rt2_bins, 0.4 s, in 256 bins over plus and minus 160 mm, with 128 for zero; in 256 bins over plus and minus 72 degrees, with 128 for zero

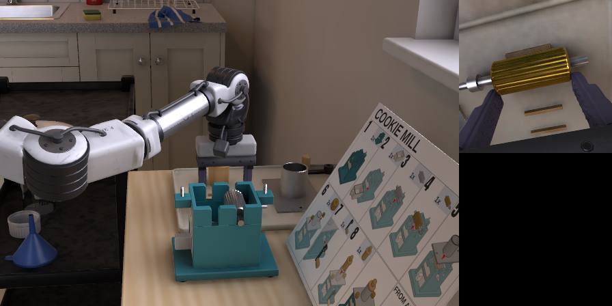R 846 -68 41, 0 1 -100, -97 25 0, 74. Base. Camera 419 -1105 554, 36 86 -35, 93 -38 2

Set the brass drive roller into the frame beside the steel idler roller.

0 127 126 150 127 126 125 107 128 128 128
